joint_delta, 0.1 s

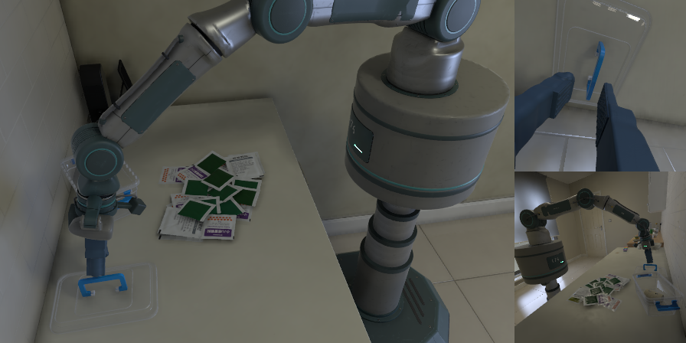R joints -19 75 50 6 41 14, 774 276 847, 20 14 -97, -3 99 13, 33. Torso joints 285. Camera 567 872 1514, -13 -77 -62, -99 17 0

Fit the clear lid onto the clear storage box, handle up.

R500502496500502500500
